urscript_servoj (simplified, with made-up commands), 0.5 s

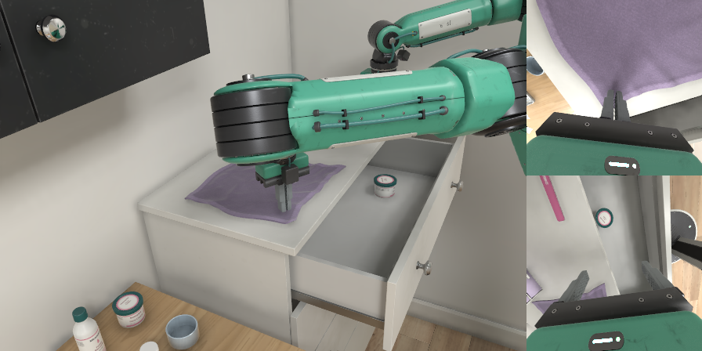R joints 99 -10 -102 74 -78 80 -48, 537 196 1071, 0 -1 -100, -78 -63 0, 100. L joints 55 101 -76 123 84 -69 36, 353 529 977, 0 0 -100, 22 -98 0, 4. Torso joints 722. Camera -498 757 1530, 86 -19 -47, -25 -96 -8
right: servoj([1.7321, -0.1669, -1.7726, 1.2870, -1.3599, 1.4016, -0.8316])
right: rq_move(23)
left: servoj([0.9545, 1.7685, -1.3214, 2.1466, 1.4656, -1.2088, 0.6342])
left: rq_move(247)
set_torso([0.722])

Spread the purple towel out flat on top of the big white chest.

left: servoj([0.9205, 1.8332, -1.3690, 2.1971, 1.4395, -1.1292, 0.6308])
left: rq_move(254)
